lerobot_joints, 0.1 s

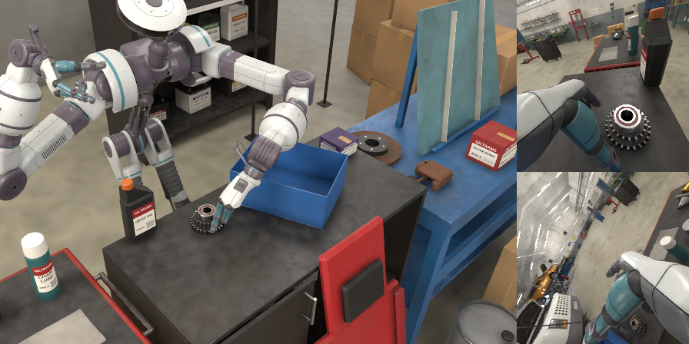R joints 45 64 54 138 -93 92 -56, 428 -413 498, 68 73 -7, 70 -67 -26, 85, tips 21 -14 152, 22 129 153, 9 54 93. L joints 113 19 -89 84 108 -55 -2, 714 -187 62, -28 -12 -95, -39 92 1, 83, tips 22 14 152, 22 -124 154, 8 -55 93. Torso joints 471. Camera 1730 -1017 1217, -58 56 -60, 68 74 3
{"right_j1.pos": 44.5, "right_j2.pos": 64.4, "right_j3.pos": 54.5, "right_j4.pos": 137.9, "right_j5.pos": -93.3, "right_j6.pos": 92.0, "right_j7.pos": -55.9, "right_grip.pos": 72, "right_thumb_x.pos": 21.4, "right_thumb_y.pos": -13.9, "right_thumb_z.pos": 151.8, "right_index_x.pos": 21.7, "right_index_y.pos": 129.3, "right_index_z.pos": 152.6, "right_middle_x.pos": 8.7, "right_middle_y.pos": 54.4, "right_middle_z.pos": 93.3, "left_j1.pos": 112.6, "left_j2.pos": 19.2, "left_j3.pos": -88.8, "left_j4.pos": 83.6, "left_j5.pos": 107.8, "left_j6.pos": -54.6, "left_j7.pos": -2.4, "left_grip.pos": 70, "left_thumb_x.pos": 21.8, "left_thumb_y.pos": 13.9, "left_thumb_z.pos": 151.8, "left_index_x.pos": 22.0, "left_index_y.pos": -124.4, "left_index_z.pos": 154.4, "left_middle_x.pos": 8.1, "left_middle_y.pos": -54.8, "left_middle_z.pos": 93.3, "t1.pos": 470.9}

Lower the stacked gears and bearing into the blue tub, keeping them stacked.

{"right_j1.pos": 46.8, "right_j2.pos": 64.2, "right_j3.pos": 50.2, "right_j4.pos": 137.9, "right_j5.pos": -93.9, "right_j6.pos": 91.8, "right_j7.pos": -55.4, "right_grip.pos": 72, "right_thumb_x.pos": 21.2, "right_thumb_y.pos": -13.5, "right_thumb_z.pos": 151.9, "right_index_x.pos": 21.6, "right_index_y.pos": 129.4, "right_index_z.pos": 152.6, "right_middle_x.pos": 8.7, "right_middle_y.pos": 54.4, "right_middle_z.pos": 93.2, "left_j1.pos": 112.4, "left_j2.pos": 19.2, "left_j3.pos": -88.9, "left_j4.pos": 83.5, "left_j5.pos": 107.9, "left_j6.pos": -54.5, "left_j7.pos": -2.6, "left_grip.pos": 70, "left_thumb_x.pos": 21.7, "left_thumb_y.pos": 14.1, "left_thumb_z.pos": 151.7, "left_index_x.pos": 22.5, "left_index_y.pos": -129.6, "left_index_z.pos": 152.9, "left_middle_x.pos": 8.2, "left_middle_y.pos": -54.6, "left_middle_z.pos": 93.6, "t1.pos": 471.8}
